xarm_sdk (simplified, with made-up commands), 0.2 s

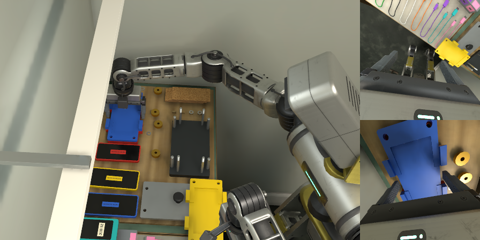R 448 -579 856, -1 0 -100, -94 35 1, 110. L 346 74 1076, 0 0 -100, 0 -100 0, 110. Base. Camera 655 486 2103, -23 -60 -76, -95 31 4
right.set_servo_cartesian([447.9, -579.3, 855.9, 179.7, -0.2, -110.2])
right.set_gripper_position(850)
left.set_servo_cartesian([346.3, 74.5, 1075.9, 180.0, 0.0, 0.0])
left.set_gripper_position(850)
base.move(0.0, 0.0, 0.0)

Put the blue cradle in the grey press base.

right.set_gripper_position(541)
